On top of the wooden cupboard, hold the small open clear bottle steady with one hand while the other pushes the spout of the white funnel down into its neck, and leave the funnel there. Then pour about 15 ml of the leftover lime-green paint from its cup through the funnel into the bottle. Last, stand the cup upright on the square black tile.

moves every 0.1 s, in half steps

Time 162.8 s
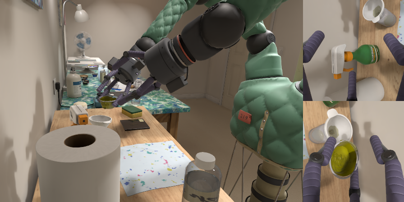C516 R467545411454557433469418452060e547452491 L486528373426558532562542566094e602442369

R534514612486514503500
R535524620492514502500
R537532624496514502500
R539536624500514500500
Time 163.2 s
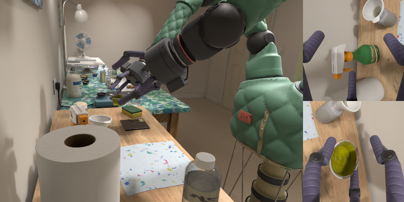C516 R473549431447553434467415459060e554452504 L486528373426558532562542566094e602443369

R539536624500514500500
R539536624500514500500
R537538624500514500500
R536544616500514500500
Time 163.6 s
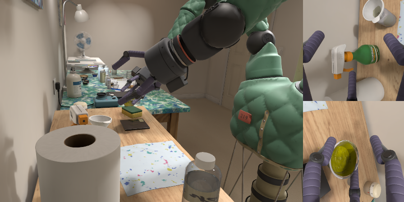C516 R480556453442553438463415462060e559452515 L486528374426558532562542566094e602443369

R532554606502512500500
R527568584502510500500
R519582557500508500500e479556525
R510588531e465570512
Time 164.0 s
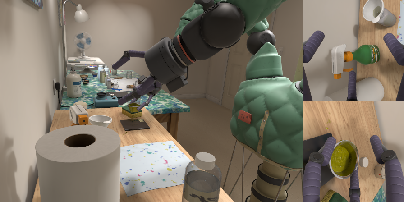C516 R484569467438553442461415464060e560458522 L486528374426558532562543566094e602443369

R505586514
R502570504 L504498500
R504548502
R504526500
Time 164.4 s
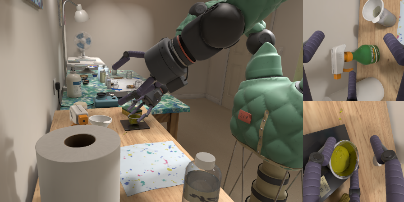C516 R484581468438553442461415464060e555469523 L486528374426558532562543566094e602442369

hold
hold
hold
hold
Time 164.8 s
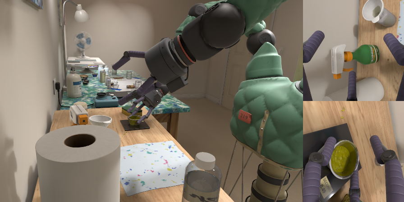C516 R484582468438553442461415464060e555470523 L486528374426558532562542566094e602442369

hold
R502496498
R500496496
hold
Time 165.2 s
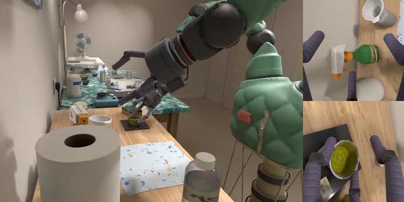C516 R484582467438553442461415464060e555470522 L486528374426558532562542566094e602442369

hold
hold
hold
hold
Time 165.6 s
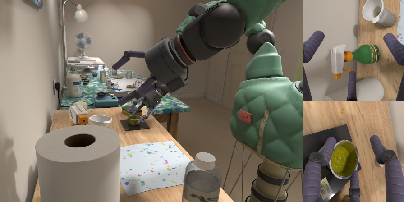C516 R484582467438553442461415464060e555470522 L486528374426558532562542566094e602442369

hold
hold
hold
hold
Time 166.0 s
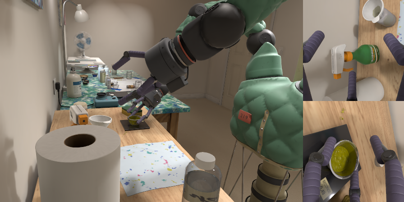C516 R484582467438553442461415464060e555470522 L486528374426558532562542566094e602442369

hold
hold
hold
hold
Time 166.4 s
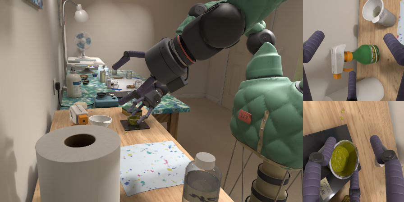C516 R484582467438553442461415464060e555470522 L486528374426558532562542566094e602442369

hold
hold
hold
hold
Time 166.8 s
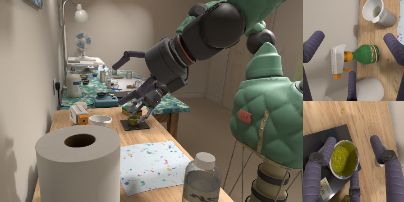C516 R484582467438553442461415464060e555470522 L486528374426558532562542566094e602442369

R502496500500500500522
hold
hold
hold
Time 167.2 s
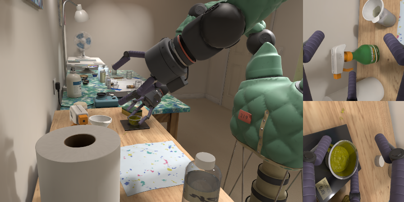C516 R484582467438553442461415464081e555470522 L486528374426558532562542566094e602442369

hold
hold
R506494502
R514488509
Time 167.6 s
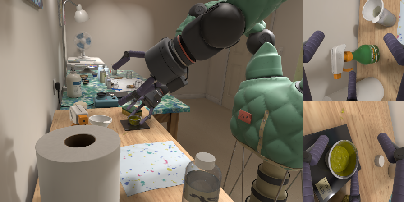C516 R484581467438553442461415464082e555470522 L486528374426558532562542566094e602442369

R525476521
R540462536
R549446551500500500505
R553434561
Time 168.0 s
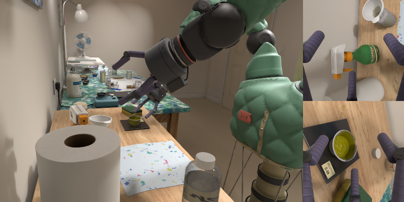C516 R490575474438553442461415464082e559464526 L486528374426558532562542566094e602442369

R546426567500500500511
R536422566
R525430557500500500508
R516444543
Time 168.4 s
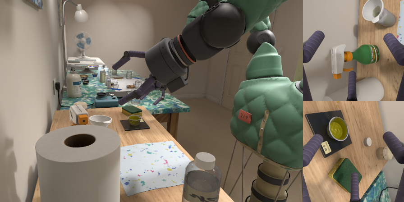C516 R496563485438553443461415464095e569452532 L486528374426558532562542566094e602442369

R511464527
hold
hold
R502494500
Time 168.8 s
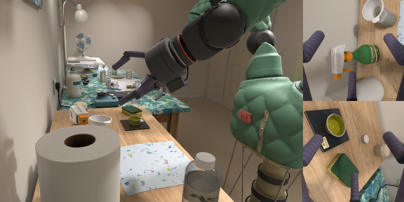C516 R497560487438553443461415464095e572449534 L486528374426558532562542566094e602443369

hold
hold
hold
hold
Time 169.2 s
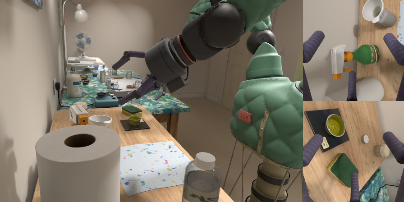C516 R497560487438553443461415464095e572448534 L486528374426558532562542566094e602442369

hold
hold
hold
hold
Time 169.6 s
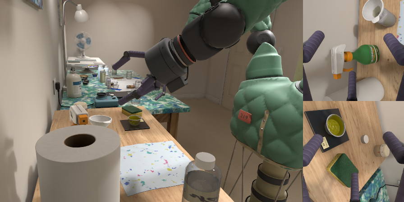C516 R497560487438553443461415464095e572448534 L486528374426558532562542566094e602442369

hold
hold
hold
hold
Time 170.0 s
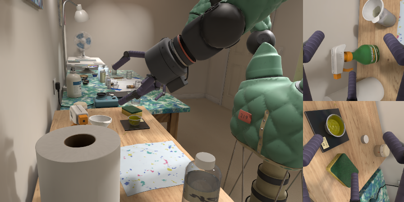C516 R497560487438553443461415464095e572448534 L486528374426558532562542566094e602442369

hold
hold
hold
hold
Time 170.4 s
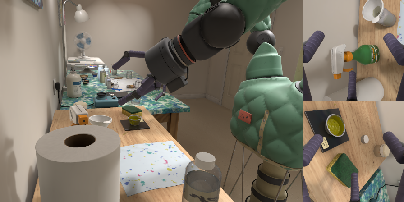C516 R497560487438553443461415464095e572448534 L486528374426558532562542566094e602442369

done
